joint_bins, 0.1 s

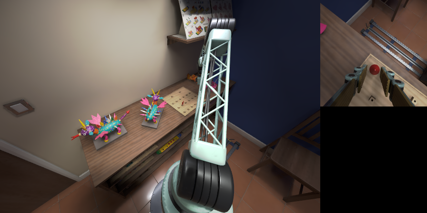R joints 55 59 77 -21 46 -72, 495 -810 82, -22 -13 -97, -52 85 1, 42. Torso joints 219. Camera 44 159 832, 56 -45 -70, -63 -78 0

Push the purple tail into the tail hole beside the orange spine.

128 130 128 127 126 128 60 128
